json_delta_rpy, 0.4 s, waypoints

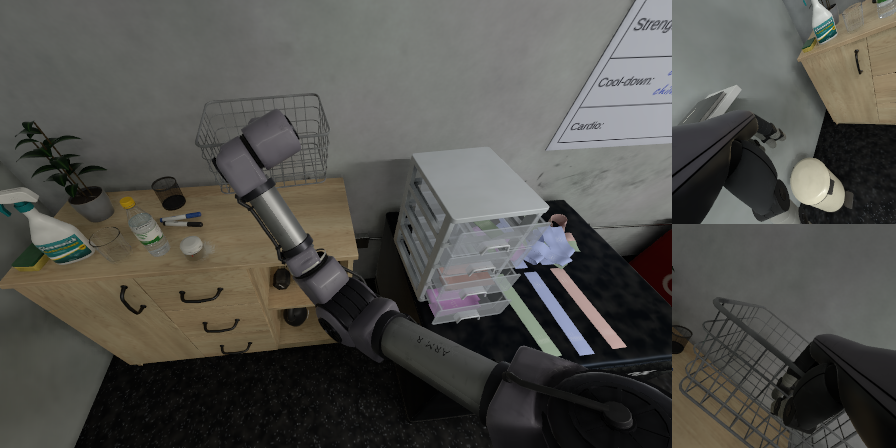R 688 -417 564, 34 -24 -91, 74 -53 42, 0, tips 15 34 124, 20 48 125, 5 48 122, -11 46 121, -28 48 109. L 593 426 360, 0 0 -100, -100 0 0, 96, tips 15 12 123, 26 -105 124, 5 -106 125, -16 -106 122, -40 -102 103. Base. Head -53 46. Camera 209 -63 926, 42 -55 -72, -79 -61 0

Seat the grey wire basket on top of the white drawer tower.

{"right": {"position": {"x": -0.9, "y": -1.4, "z": 2.0}, "rotation": {"roll": -0.9, "pitch": -1.2, "yaw": 0.0}, "thumb": {"thumb_x": 5.9, "thumb_y": 38.1, "thumb_z": -20.0}, "index": {"index_x": -2.0, "index_y": -19.5, "index_z": -9.9}, "middle": {"middle_x": 0.0, "middle_y": -4.8, "middle_z": -2.9}, "ring": {"ring_x": 0.0, "ring_y": -4.7, "ring_z": -2.4}, "little": {"little_x": -2.0, "little_y": -0.8, "little_z": -0.1}}, "left": {"position": {"x": -0.7, "y": -1.6, "z": -0.7}}, "base": {"forward": -73.5, "left": -58.1, "turn_left": 0.0}}
